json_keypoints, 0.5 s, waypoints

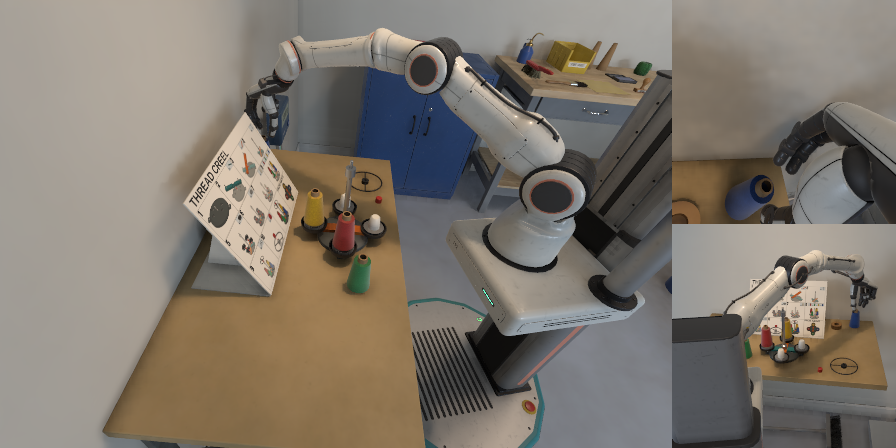R 646 -634 136, 0 0 -100, 64 -77 0, 52, tips 21 30 176, 34 103 178, 9 103 178, -14 58 94, -30 55 85. Base. Camera 634 458 666, -18 -72 -66, -98 18 8
{"arm": {"points": [646.6, -634.6, 255.8, 623.2, -606.5, 136.0, 669.6, -661.8, 135.6], "thumb": [21.1, 29.6, 176.5], "index": [33.7, 102.7, 177.8], "middle": [9.0, 103.5, 178.2], "ring": [-14.4, 57.6, 93.6], "little": [-30.2, 55.5, 84.9]}, "base": [0.0, 0.0, 0.000]}

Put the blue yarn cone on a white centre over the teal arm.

{"arm": {"points": [654.1, -626.3, 207.8, 630.5, -599.2, 87.8, 676.9, -654.4, 87.9], "thumb": [21.1, 29.7, 176.5], "index": [33.7, 102.2, 177.8], "middle": [9.0, 103.9, 177.5], "ring": [-14.4, 57.6, 93.9], "little": [-29.8, 55.5, 84.9]}, "base": [0.1, 0.0, 0.000]}
